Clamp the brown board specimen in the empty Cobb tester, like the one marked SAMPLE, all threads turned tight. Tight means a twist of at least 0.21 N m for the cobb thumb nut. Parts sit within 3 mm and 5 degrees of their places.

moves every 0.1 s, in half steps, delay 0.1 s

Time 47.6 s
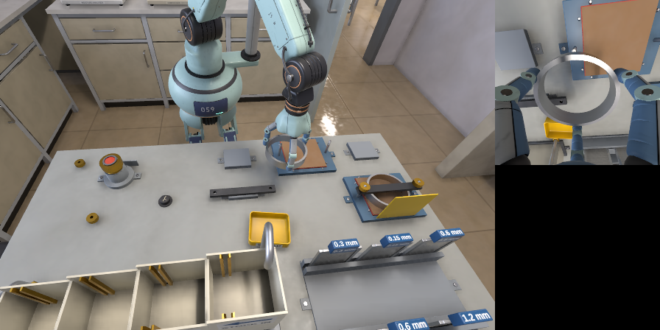C550 R538632379500600500588500453118t500431648i558533647m443532647e495518434

R569504561501492499500
R551512548501494499500
R534532531
R518548516
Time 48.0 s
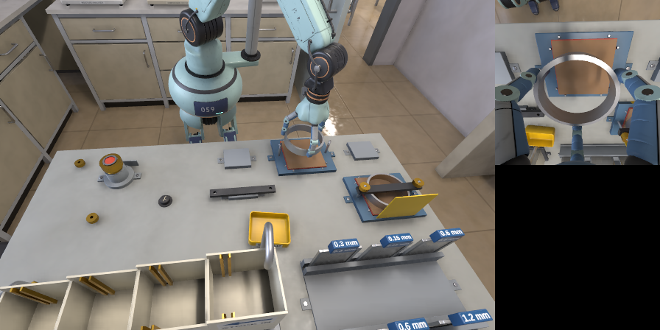C550 R553634392500600499591500459118t500431648i558533647m443532647e502518439

R506544505
R500530500
R499514499
R499506501
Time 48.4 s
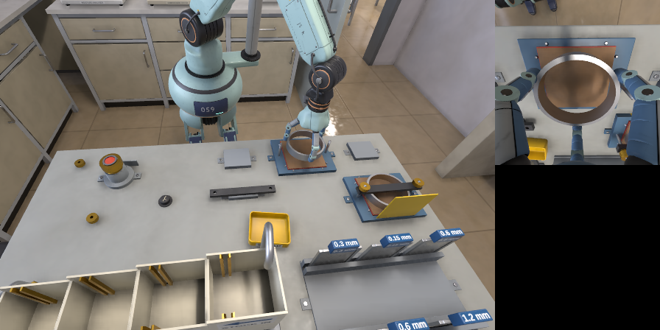C550 R555644394500600500592500460118t500431648i558533647m443532647e507522437

hold
R500498500i467484499
hold
hold
